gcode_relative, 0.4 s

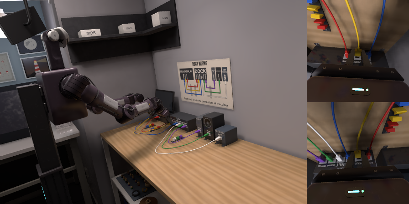R 720 -34 51, 51 -5 -86, 9 100 0, 20. L 745 235 51, 46 -4 -89, 9 100 0, 20. Base. Camera -169 -1217 554, 53 82 -22, 81 -57 -15

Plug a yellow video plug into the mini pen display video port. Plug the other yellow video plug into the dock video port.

T1 G91 G1 X6.5 Y-0.2 Z0.3 A0.0 B0.1 C-0.5 S0.0
T2 G91 G1 X6.0 Y-1.5 Z0.1 A0.6 B0.1 C0.0 S0.0
